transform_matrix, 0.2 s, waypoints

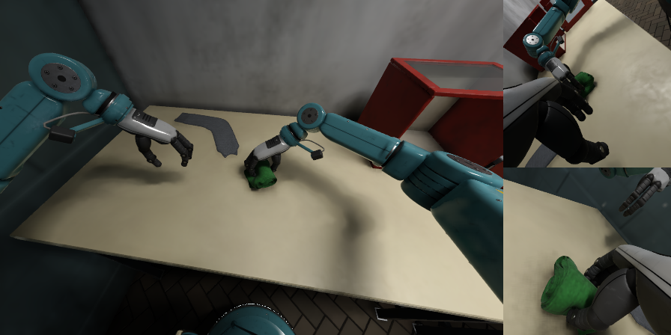R 546 -30 822, -2 15 -99, -15 98 15, 39, tips 15 16 124, 21 70 125, 4 70 125. L 488 205 935, 0 3 -100, -13 99 3, 48, tips 16 -15 124, 21 -78 125, 4 -78 125. Base. Head 0 49. Camera 196 0 1244, 66 0 -75, 0 -100 0
right matrix: -0.989 -0.147 -0.025 0.546 -0.149 0.977 0.152 -0.030 0.002 0.154 -0.988 0.822; gripper: 0.039; thumb: 0.015 0.016 0.124; index: 0.021 0.070 0.125; middle: 0.004 0.070 0.125
left matrix: -0.991 -0.135 -0.002 0.488 -0.135 0.990 0.032 0.205 -0.002 0.032 -0.999 0.935; gripper: 0.048; thumb: 0.016 -0.015 0.124; index: 0.021 -0.078 0.125; middle: 0.004 -0.078 0.125
base: 0.000 0.000 0.000
head: 0.000 0.851

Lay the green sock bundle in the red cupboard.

right matrix: -0.988 -0.149 -0.028 0.545 -0.152 0.978 0.143 -0.025 0.006 0.145 -0.989 0.819; gripper: 0.021; thumb: 0.015 0.022 0.124; index: 0.021 0.067 0.125; middle: 0.004 0.066 0.125
left matrix: -0.991 -0.135 -0.005 0.488 -0.135 0.990 0.027 0.204 0.001 0.028 -1.000 0.934; thumb: 0.015 -0.014 0.124; middle: 0.004 -0.077 0.126
base: 0.000 -0.001 0.000
